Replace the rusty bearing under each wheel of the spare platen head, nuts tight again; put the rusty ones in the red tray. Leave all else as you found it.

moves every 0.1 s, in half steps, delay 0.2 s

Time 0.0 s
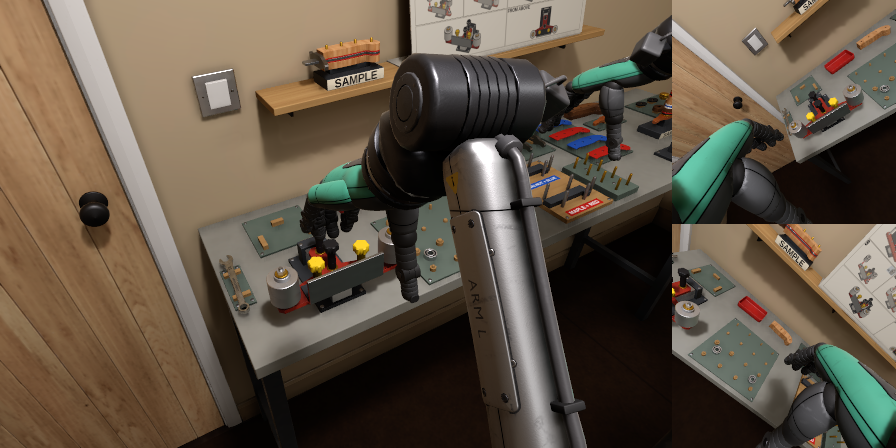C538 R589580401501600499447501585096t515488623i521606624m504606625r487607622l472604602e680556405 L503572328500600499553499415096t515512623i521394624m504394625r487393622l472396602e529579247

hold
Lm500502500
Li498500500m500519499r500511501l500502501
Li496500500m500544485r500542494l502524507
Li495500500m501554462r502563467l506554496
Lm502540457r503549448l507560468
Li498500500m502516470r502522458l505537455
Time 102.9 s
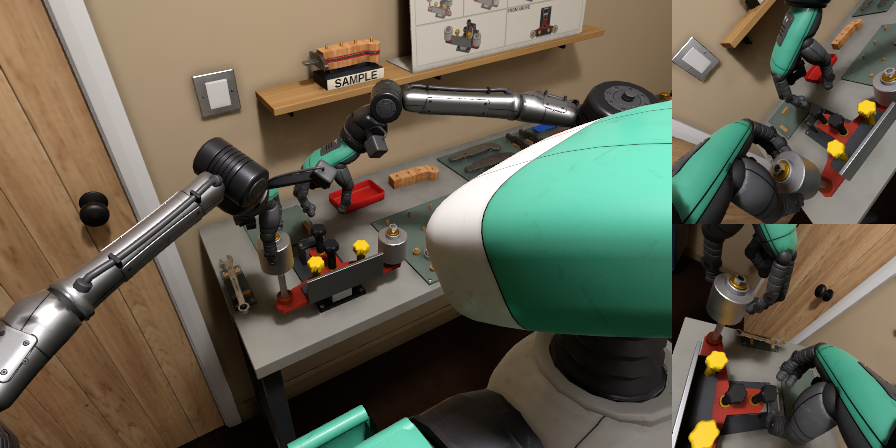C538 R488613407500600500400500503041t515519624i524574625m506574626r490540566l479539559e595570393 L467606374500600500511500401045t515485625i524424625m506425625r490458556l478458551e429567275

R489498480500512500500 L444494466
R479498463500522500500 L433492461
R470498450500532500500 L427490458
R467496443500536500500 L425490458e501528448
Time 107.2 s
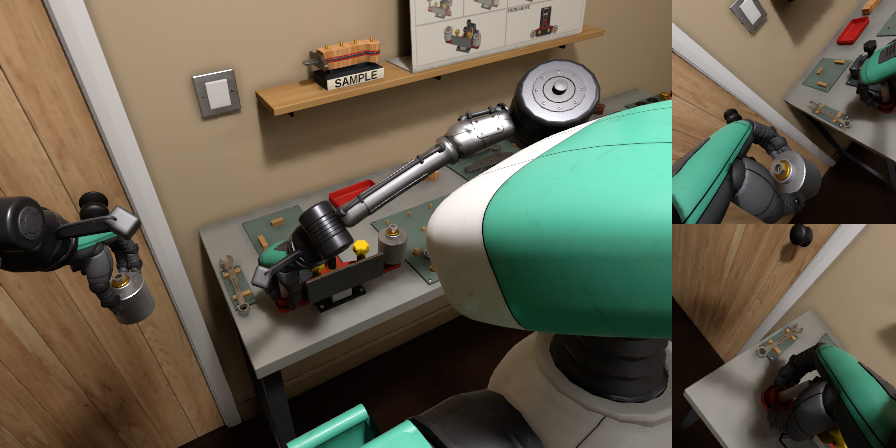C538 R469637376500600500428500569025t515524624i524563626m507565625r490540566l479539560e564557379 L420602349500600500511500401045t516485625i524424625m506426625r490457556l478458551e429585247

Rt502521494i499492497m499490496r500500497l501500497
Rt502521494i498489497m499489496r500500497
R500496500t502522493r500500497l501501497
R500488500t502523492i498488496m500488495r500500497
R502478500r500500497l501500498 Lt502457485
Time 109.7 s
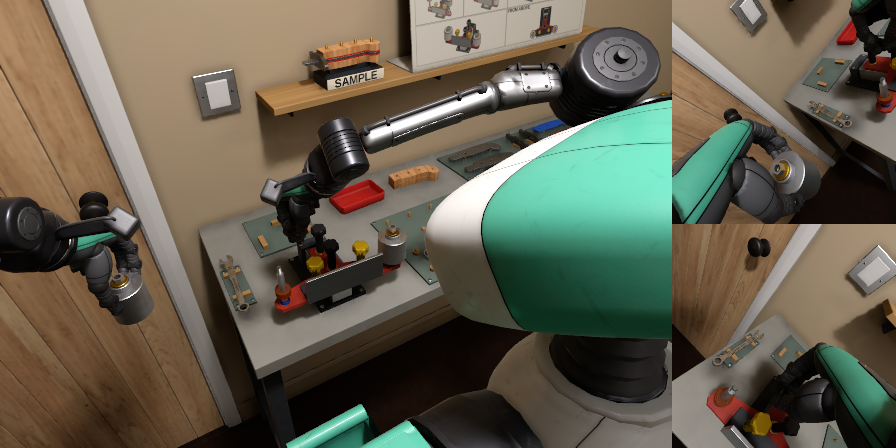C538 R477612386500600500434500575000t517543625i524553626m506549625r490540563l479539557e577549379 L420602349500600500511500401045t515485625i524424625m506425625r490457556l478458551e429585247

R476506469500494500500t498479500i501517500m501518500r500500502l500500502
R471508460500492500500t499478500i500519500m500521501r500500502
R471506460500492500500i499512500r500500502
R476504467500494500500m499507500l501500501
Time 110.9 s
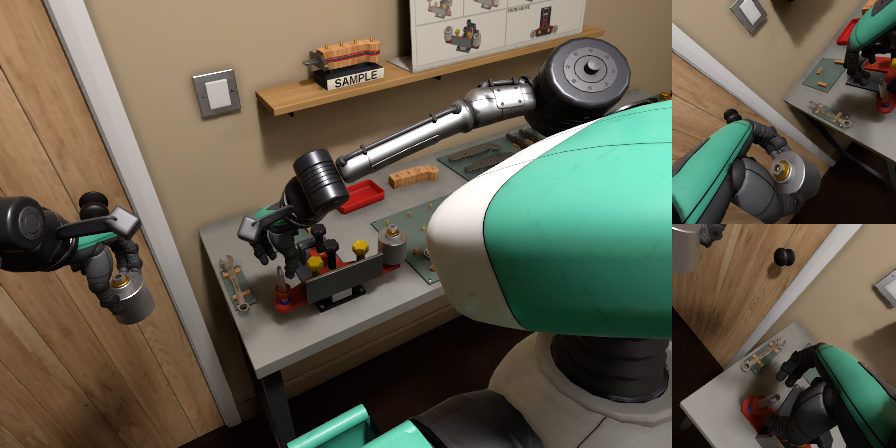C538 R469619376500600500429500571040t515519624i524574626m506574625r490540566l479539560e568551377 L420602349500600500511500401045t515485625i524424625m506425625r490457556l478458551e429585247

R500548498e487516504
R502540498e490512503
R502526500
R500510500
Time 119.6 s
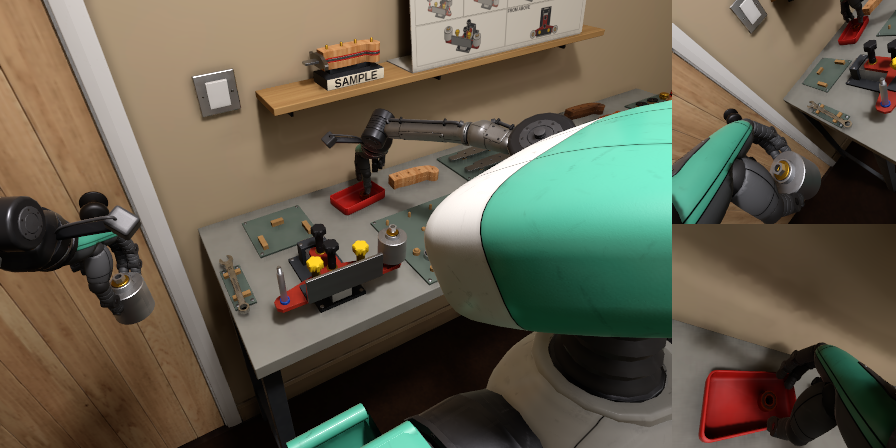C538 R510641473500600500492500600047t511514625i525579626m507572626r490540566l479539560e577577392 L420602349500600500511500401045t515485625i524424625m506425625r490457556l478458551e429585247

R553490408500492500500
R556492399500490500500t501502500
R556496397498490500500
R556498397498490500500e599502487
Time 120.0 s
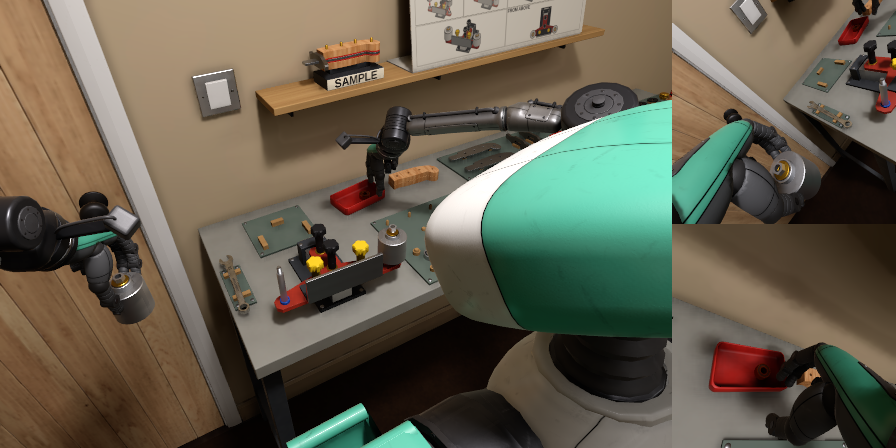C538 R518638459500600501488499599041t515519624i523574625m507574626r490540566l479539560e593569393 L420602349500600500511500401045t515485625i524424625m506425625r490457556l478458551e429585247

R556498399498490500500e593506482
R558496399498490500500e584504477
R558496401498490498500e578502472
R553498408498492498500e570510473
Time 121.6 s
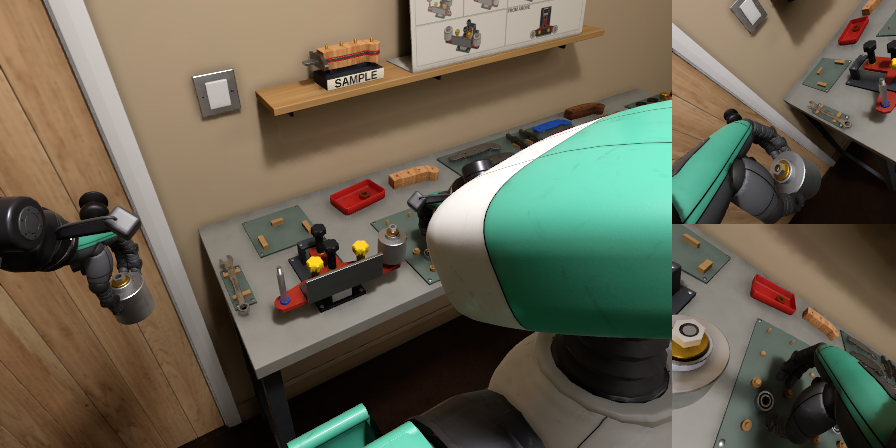C538 R542642415500600500478500598039t515520625i523574625m507573625r490540566l479539560e631573385 L420602349500600500511500401045t515485625i524424625m506425625r490457556l478458551e429585247

R500528500500504502500
R500524500
R500520500500500500500
R500512498
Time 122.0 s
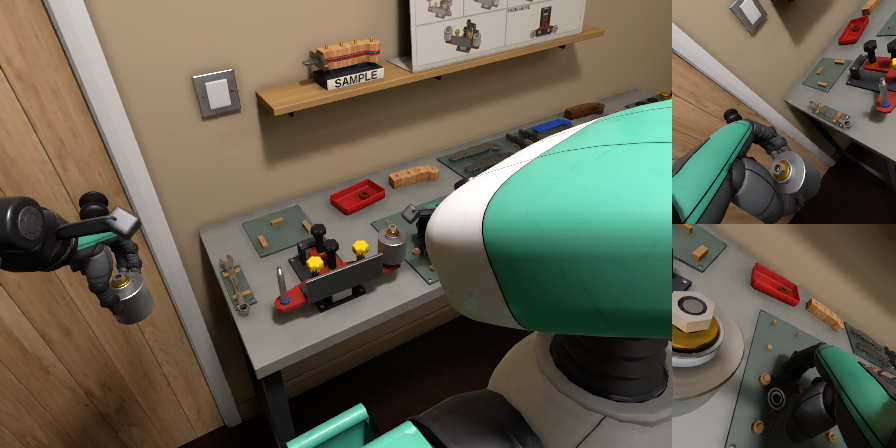C538 R541650415500600500482500598038t515520625i523573625m507573625r490540566l479539560e628576387 L420602349500600500511500401045t515485625i524424625m506425625r490457556l478458551e429585247

hold
Rt501498500
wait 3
Rt501501500i500498500m500498500
R502500498t501504500i500496500m500496500
Ri500496500m500496500
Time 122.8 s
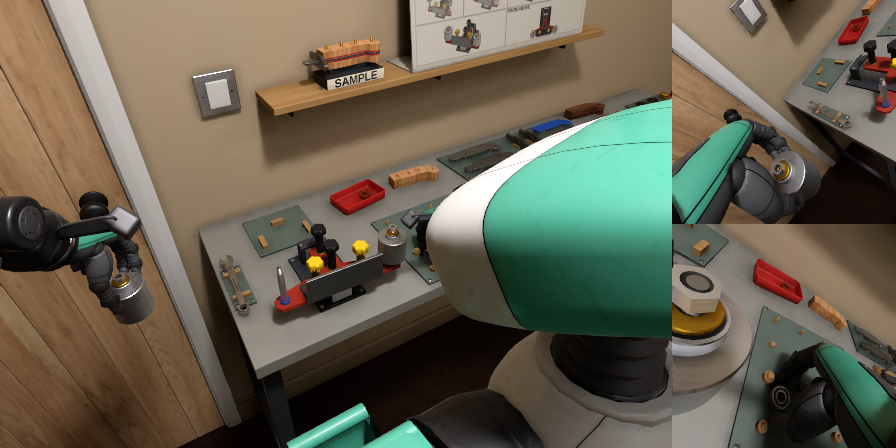C538 R541651415500600500482500598036t514522624i523573625m507573625r490540566l479539560e627576387 L420602349500600500511500401045t515485625i524424625m506425625r490457556l478458551e429585247

Rt501504500i500496500m500496500
Rt500504500i500496500m500496500
Ri500496500m500496500
Rt500504500i500496500m500496500
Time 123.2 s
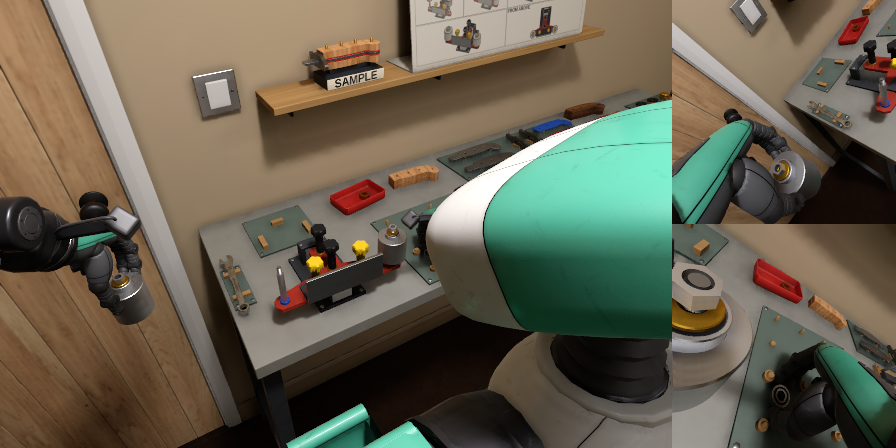C538 R541651415500600500482500598028t515526624i523568625m507568625r490540566l479539560e627576387 L420602349500600500511500401045t515485625i524424625m506425625r490457556l478458551e429585247

Rt500501500i500496500m500496500
Rt500499500i500498500m500501500
Rt501508498i500498499m499497499r500500499l500500499
Rt501516496i499495498m499494498r500500497l500500498 Lt502457485
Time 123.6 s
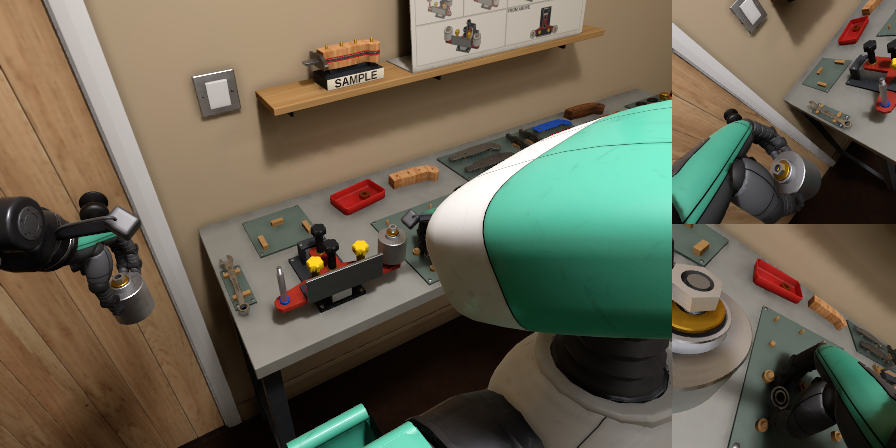C538 R541651415500600500482500598024t515526625i524564625m507565625r490540566l479539560e627576387 L420602349500600500511500401045t515485625i524424625m506425625r490457556l478458551e429585247

Rt502521493i499492497m499491496l501500497
R500500500t502519494r500500497
Ri499491497m500491496r500500497l501501497
R500496500m500491497r500500497
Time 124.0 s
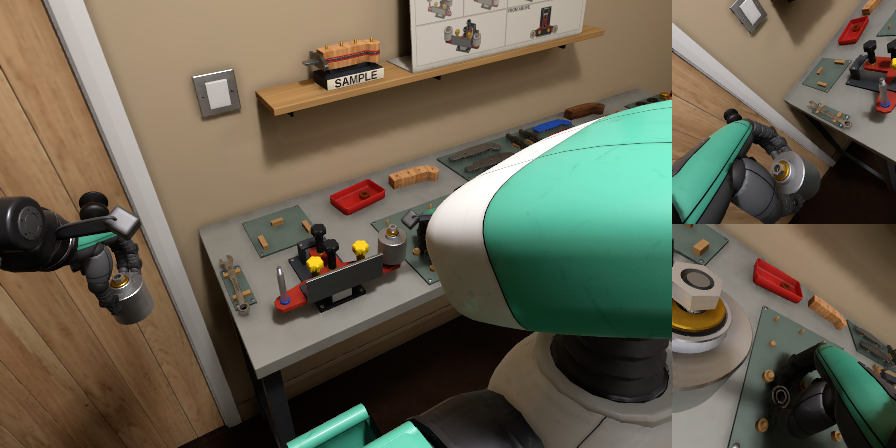C538 R541651415500600500482500598020t515529624i524564625m506565625r490540563l479539557e627576387 L420602349500600500511500401045t513485624i524424625m506425625r490457556l478458551e429585247

R500482500r500500497l500500498
R500464500r500500497l500500498e507482493 Lt506457485m499522491
R498444498500492500500e514480488
R497428494500482500500t501518495r500501498l500501498e521482483
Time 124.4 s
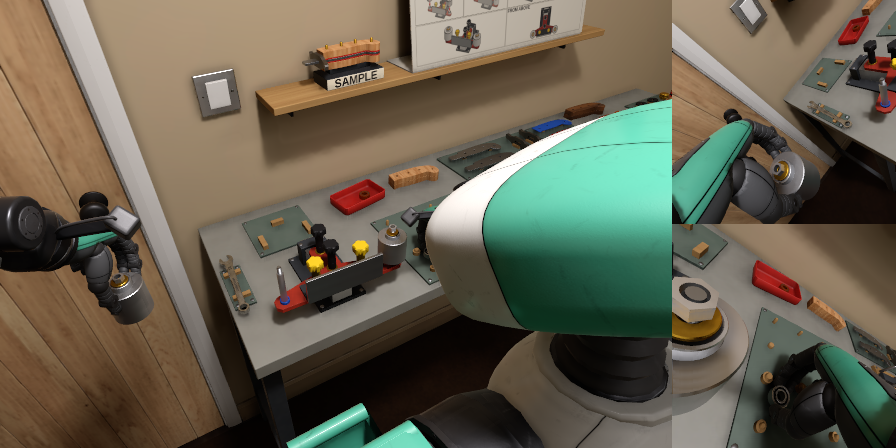C538 R541649415500600500482500598020t515529624i524564625m506565625r490540560l479539554e628576387 L420602349500600500511500401045t513485624i524424625m506425625r490457556l478458551e429585247

R493414491500468500500e529484478
R491408489500454498500e536486475
R487402488500448500500r499501499l500501499e531490476
R483402488500448500500e523488481
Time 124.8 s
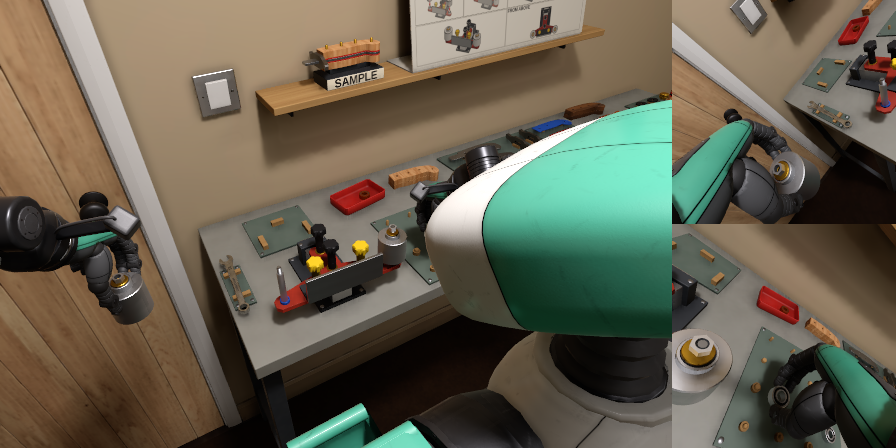C538 R539631413500600500460500592020t514529624i524564625m506565625r490541558l479540552e634571382 L420602349500600500511500401045t514485624i523424625m506426625r490457556l478458551e429585247

R470414480500454500500e501480492
R455432472500462500500t503518494r500501499l500501499e479472503
R430460462500476500500e451462516
R412484452500490500500e422456524
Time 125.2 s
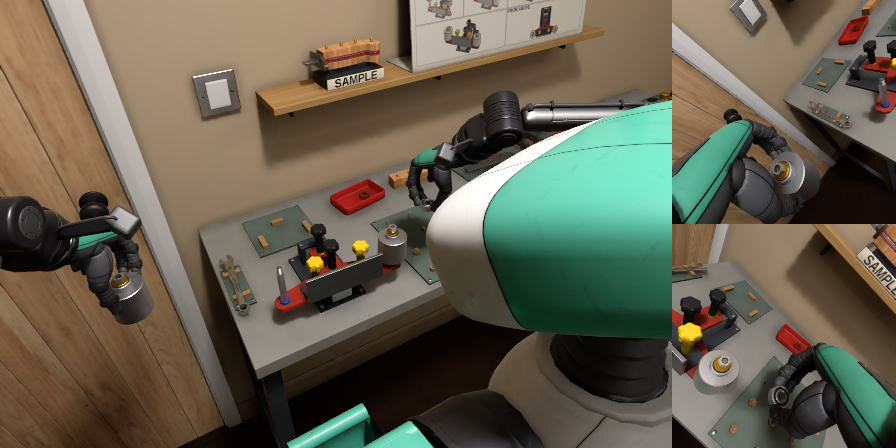C538 R534614410500600500434500575020t514529624i524564625m506565625r490542557l478541551e636569380 L420602349500600500511500401045t514485624i523424625m506426625r490457556l478458551e429585247

R400498446e408456524
R398500446e401460519
R400500446e398462510
R403500445e397468504
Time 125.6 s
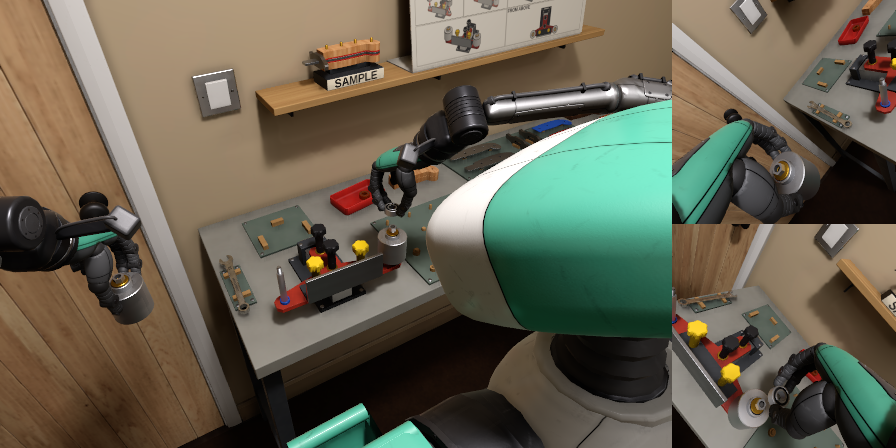C538 R515610400501600500429500570020t515530624i524564625m506565625r490542556l478542551e621560384 L420602349500600500511500401045t514485624i523424625m506426625r490457556l478458551e429585247

R403500445e395476498
R400500446e394482492
R400500446e395486484
R402500447e398492478
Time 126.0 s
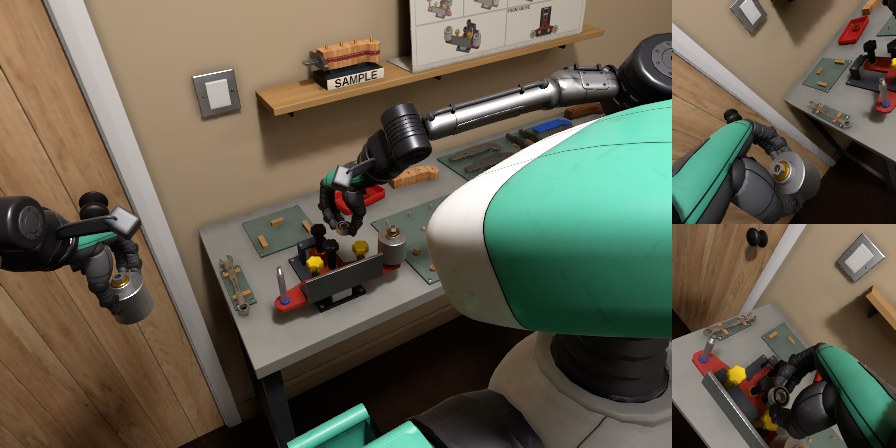C538 R491611388501600500429500570020t515530624i524564625m506565625r490542556l478542551e592552384 L420602349500600500511500401045t514485624i523424625m506426625r490457556l478458551e429585247

R414500452e408500476
R427502460500500502500e425502476 Lt506457485
R455512474
R480518487
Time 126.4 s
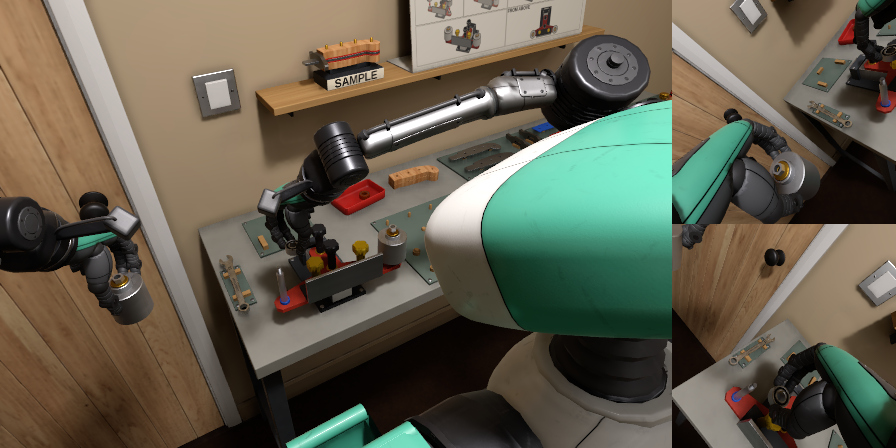C538 R474611378501600500429500570020t515530624i524564625m506565625r490542556l478542551e576551381 L420602349500600500511500401045t514485624i523424625m506426625r490457556l478458551e429585247

R496516497
hold
hold
hold
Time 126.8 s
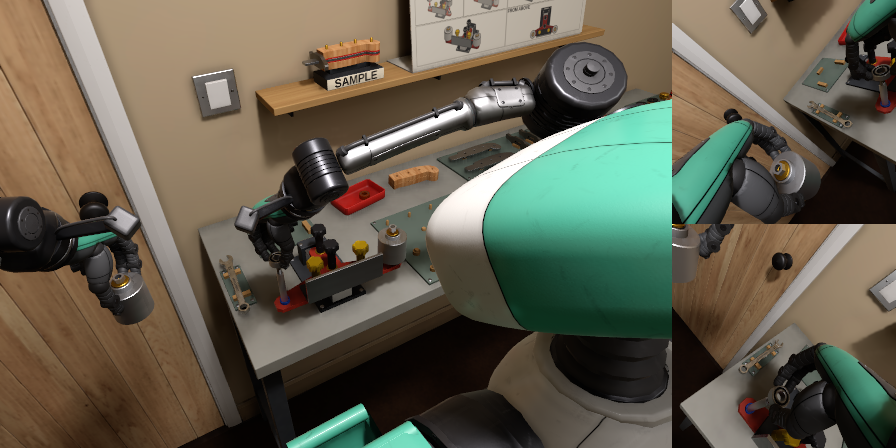C538 R469614376500600500429500570020t515530624i524564625m506565625r490542556l478542551e569552379 L420602349500600500511500401045t516485625i523424625m506426625r490457556l478458551e429585247

R500502498i498490497m500490496r500501500
R500504498
R500510500t502519494
R500512500
R500516498
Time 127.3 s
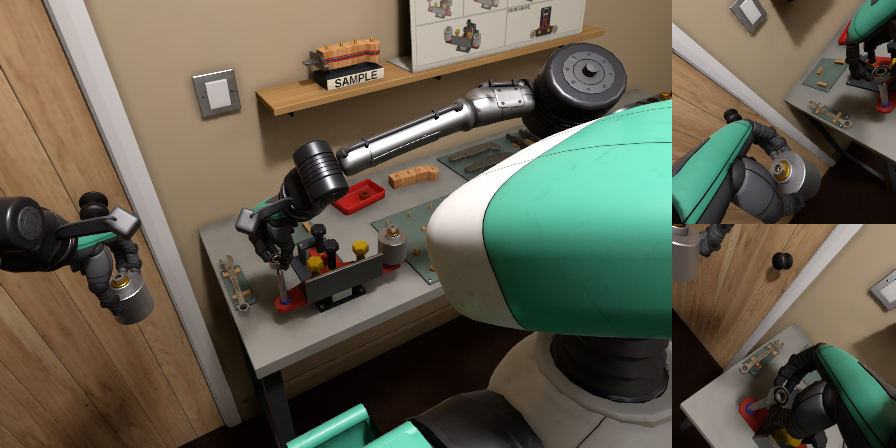C538 R469615376500600500429500570020t515529624i524564625m506565625r490543556l478542551e569553379 L420602349500600500511500401045t516485625i523424625m506426625r490457556l478458551e429585247

R502516498
R502516500
R500512500
R500510500500510500500
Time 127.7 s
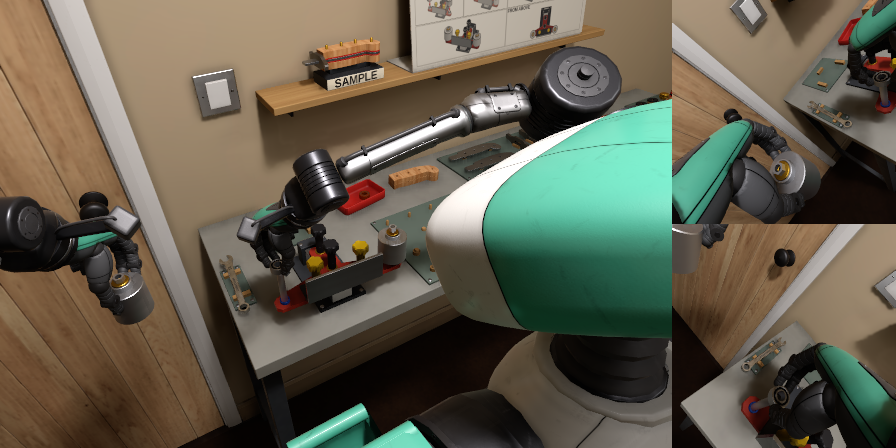C538 R469618376500600500429500570020t515529624i524564625m506565625r490543556l478542551e568554379 L420602349500600500511500401045t516485625i523424625m506426625r490457556l478458551e429585247

R500506500500524500500
R500504500500532500500e477488479
R502506498500536500500 Lt503457485
R502506498500538500500
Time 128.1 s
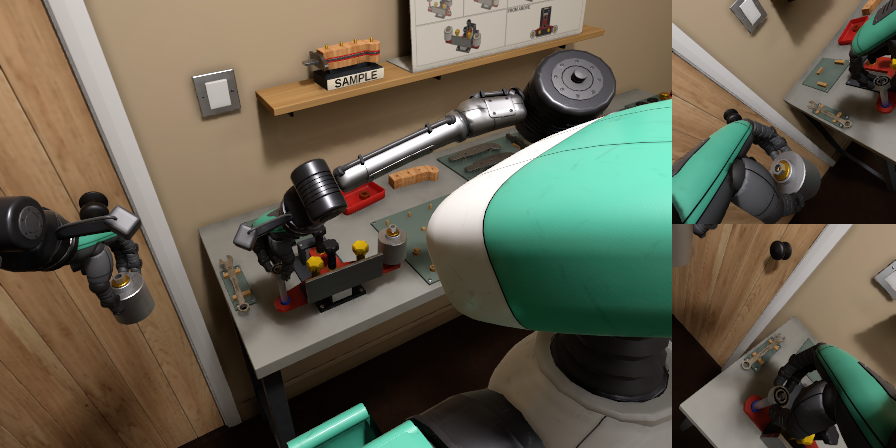C538 R469620376500600500435500576020t515529624i524564625m506565625r490543556l478542551e566554379 L420602349500600500511500401045t516485625i523424625m506426625r490457556l478458551e429585247

R500508500500538500500
R500510500500536500500e469518492
R502510500500534500500e471532502
R502510500498522500500e483526506
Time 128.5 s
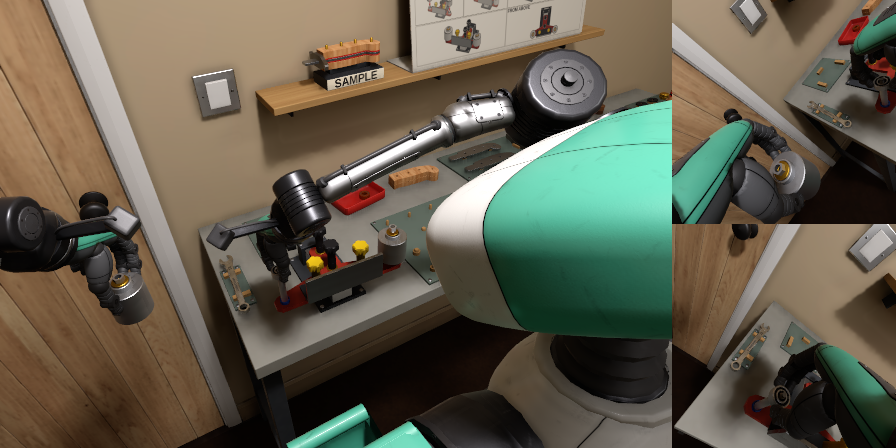C538 R469621376500600500458500591020t514529624i524564625m506565625r490543556l478542551e560553374 L420602349500600500511500401045t515485624i523424625m506426625r490457556l478458551e429585247

hold
R502508498500502498500
hold
hold
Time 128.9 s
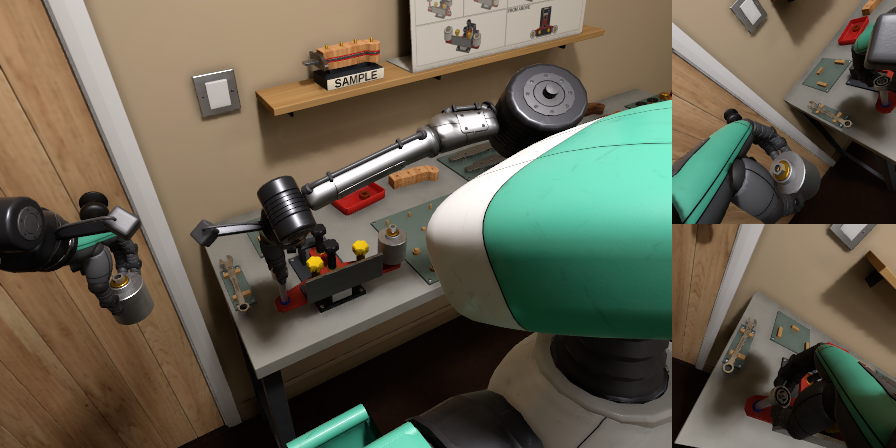C538 R469621376499600500473500596020t513530624i524563624m506565625r490543556l478542551e557557374 L420602349500600500511500401045t515485624i523424625m506426625r490457556l478458551e429585247

R502504500t505519494
R502502500t504515496i498493498m500492497e501512508
Rt501505499i499497499m500497499
Rt500499500i500501500m500501500
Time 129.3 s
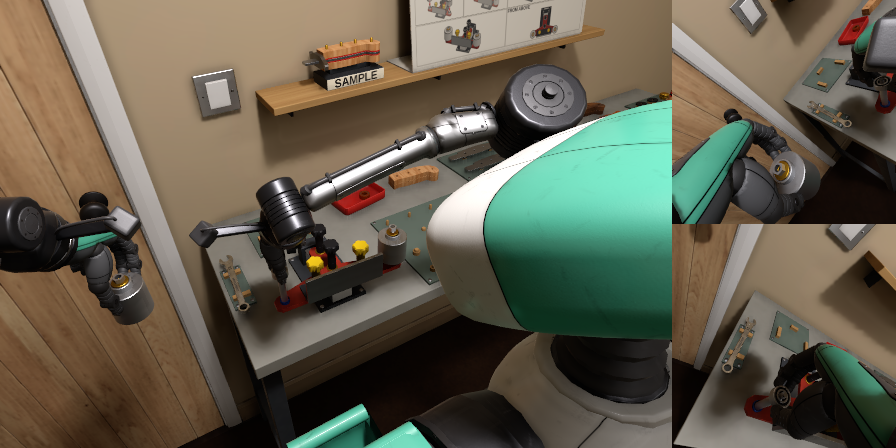C538 R469621376500600501474499596020t513530624i524563625m506565625r490543556l478542551e556557374 L420602349500600500511500401045t515485624i523424625m506426625r490457556l478458551e429585247

R502502498t500499500m500501500
Rt500499500i500502500m500502500
Rt500498500i500502500m500502500
Rt500494500i500506500m500505500r500499501l500499501
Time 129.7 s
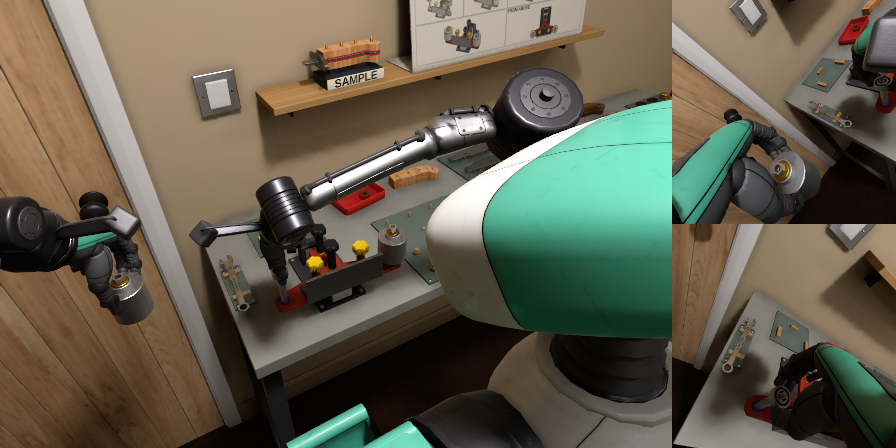C538 R469622376500600500474500596024t513527624i524566625m506567625r490543556l478542551e556558375 L420602349500600500511500401045t515485624i523424625m506426625r490457556l478458551e429585247

Rt501494500i500506500m500505500r500500503
Rr500499504l501498505
Rt501499500r500498507l501499504
R500498500500498500500t501500500l501499506
